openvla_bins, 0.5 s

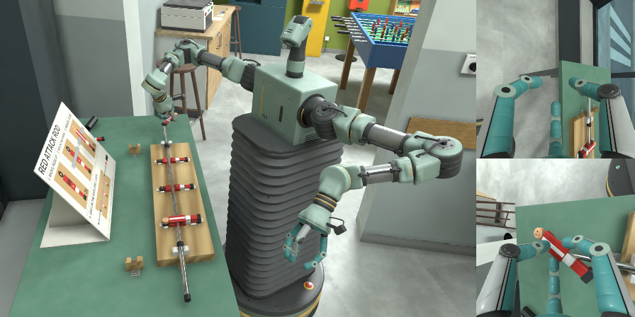R -310 -193 1719, 13 45 89, -31 87 -39, 26, tips 0 -18 143, 21 8 145, -21 9 145. L 152 261 984, -49 86 -13, -39 -34 -86, 49, tips 0 32 147, 28 -16 147, -28 -16 147. Base. Camera 1695, 6 -85 -53

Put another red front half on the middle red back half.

141 158 78 131 68 90 20 128 128 128 128 128 128 128 128 128 128 128 128 128 128 128 89 128 128 128 128 128 128 128 128 128 128 128 128
